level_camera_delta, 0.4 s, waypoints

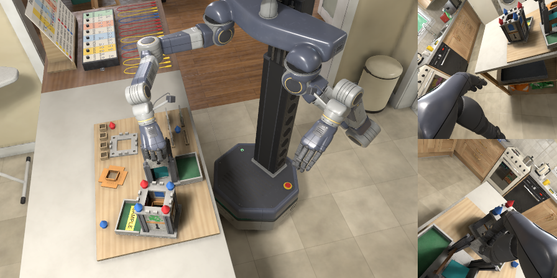R -205 1013 781, 1 100 0, 38 0 -93, 2, tips 15 37 125, 21 54 126, 4 53 124, -13 49 122, -27 49 110. L 288 940 715, 0 100 0, 74 0 67, 96, tips 15 12 123, 21 -106 124, 4 -106 125, -13 -107 122, -28 -104 102. Base. Camera 1219, -3 77 64, 100 3 0

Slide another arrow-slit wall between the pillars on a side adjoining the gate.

R500559500501500500498t499514496i499490497m500499500r501497499l500500500 L500500500 B500500500
